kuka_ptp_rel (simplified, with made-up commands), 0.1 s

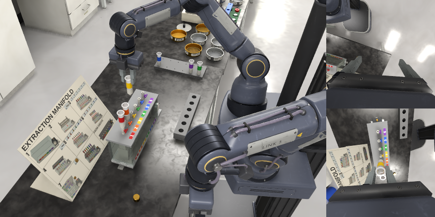R joints -1 45 43 69 -44 90 -30, 528 -66 366, 0 0 -100, -96 28 0, 27. L joints -9 -12 -32 95 -25 87 -23, 281 450 431, 0 0 -100, 0 100 0, 110. Torso joints 573. Base. Camera 334 807 1115, 5 -70 -71, -100 -8 0

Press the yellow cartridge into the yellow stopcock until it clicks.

R: PTP_REL {A1 0.25, A2 0.77, A3 -0.48, A4 1.32, A5 -0.52, A6 -1.86, A7 0.48}
R: GRIP(0.6)
